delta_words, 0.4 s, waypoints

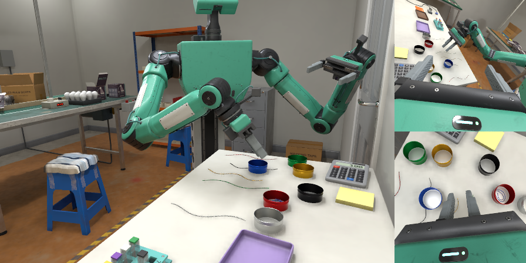R 169 251 712, 59 80 -10, 7 -17 -98, 24. L 428 55 920, -84 23 -50, -55 -30 78, 110. Camera 338, -1 25 97, 100 3 0

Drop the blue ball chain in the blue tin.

R down 1 near 107 tipnear 4 ccw 13 tipleft 25 L right 0 tipaway 0
